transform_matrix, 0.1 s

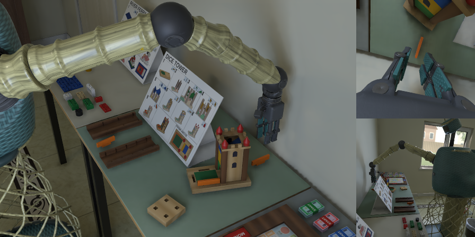R 887 -451 142, -1 -1 -100, 1 100 -1, 31. Base. Camera -10 -1412 1140, 40 71 -58, 87 -50 -2
matrix: -1.000 0.012 -0.013 0.887 0.012 1.000 -0.005 -0.451 0.013 -0.005 -1.000 0.142; gripper: 0.031
base: 0.000 0.000 0.000

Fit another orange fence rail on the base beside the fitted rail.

matrix: -1.000 0.007 -0.004 0.883 0.007 1.000 -0.004 -0.444 0.004 -0.004 -1.000 0.083
